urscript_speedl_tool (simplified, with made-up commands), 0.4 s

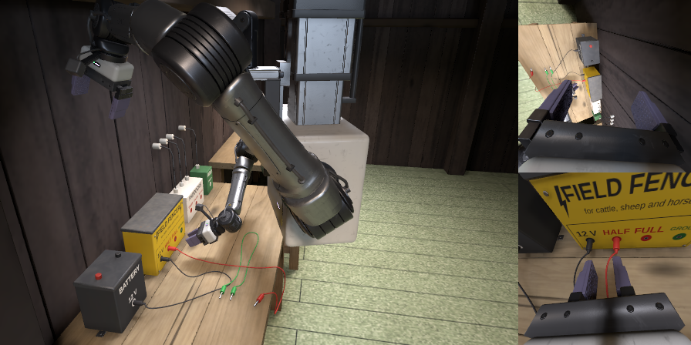R -259 773 1171, -87 48 1, 1 0 100, 28. L -345 152 765, -40 91 13, -84 -42 34, 94. Base. Camera 887, 0 39 92, 100 0 0

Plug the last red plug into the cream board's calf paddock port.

right: speedl(in_tool([-0.119, -0.115, -0.230, 0.71, -0.01, -0.40]), a=5)
right: rq_move(180)
left: speedl(in_tool([0.000, 0.000, 0.000, 0.00, 0.00, 0.00]), a=5)
left: rq_move(0)
set_base([0.000, 0.000, 0.000])
